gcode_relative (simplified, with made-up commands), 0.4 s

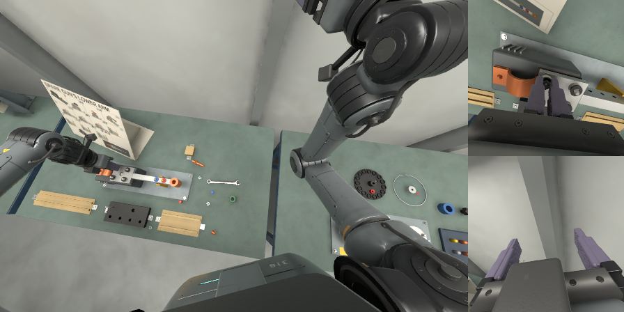R 538 -240 668, 99 0 -14, 0 -100 0, 94. L 488 475 148, 0 0 -100, -28 -96 0, 12. Base. Camera 210 -11 823, 30 -7 -95, -21 -98 0

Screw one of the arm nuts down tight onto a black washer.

T2 G91 G1 X-0.1 Y-0.4 Z0.0 A0.3 B0.4 C-48.9 S0.0
